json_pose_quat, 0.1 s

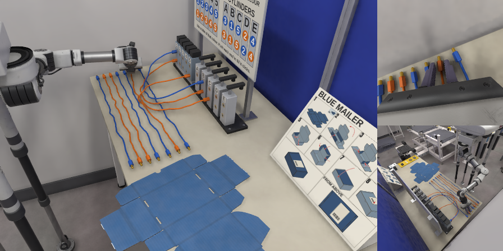R 657 518 21, 8 70 -71, 99 -12 -1, 22. Base. Camera 447 -968 847, 26 73 -63, 94 -33 0
{"arm": {"position": [0.657, 0.518, 0.021], "rotation": [0.258, -0.691, -0.613, -0.284], "gripper": 0.022}, "base": [0.000, 0.000, 0.000]}

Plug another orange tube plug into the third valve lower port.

{"arm": {"position": [0.657, 0.518, 0.017], "rotation": [0.258, -0.691, -0.612, -0.285]}}
